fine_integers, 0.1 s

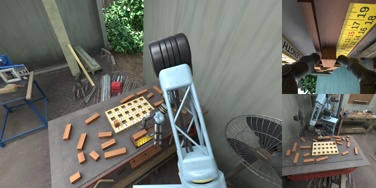R 519 161 60, -35 60 -72, -86 -50 0, 38, tips 0 -32 176, 30 125 157, 0 29 178, -30 124 157. Base. Camera 25 202 822, 76 -1 -65, -2 -100 0
51876,16117,6011,-22609,12966,9170,3788,0,-3188,17551,3034,12463,15710,0,2930,17762,-3034,12425,15737,0,0,0

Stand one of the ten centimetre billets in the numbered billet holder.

51776,16037,6002,-22618,12814,9238,2990,0,-2792,17551,3034,12458,15731,0,2536,17762,-3034,12457,15737,3,0,-2
